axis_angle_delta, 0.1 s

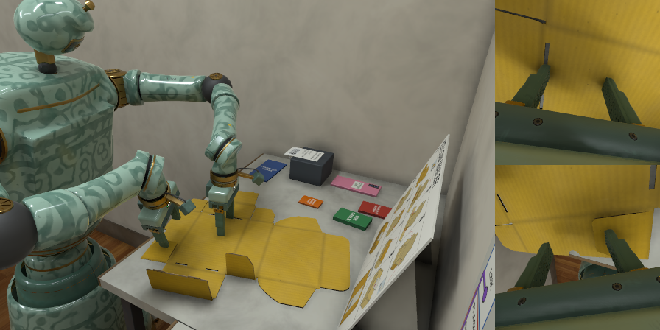R 421 -29 816, -3 37 -93, 6 -93 -37, 70. L 529 68 795, 0 0 -100, 6 -100 0, 70. Base. Camera 814 -658 1335, -27 86 -43, 95 30 1

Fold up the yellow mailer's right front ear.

right position: 0.3 -1.2 2.2; rotation: -1.00 0.04 0.00 1.5
left position: -0.1 0.1 -1.4; rotation: -0.66 0.75 0.05 0.6; gripper: 7.0
base: 0.0 0.0 0.0
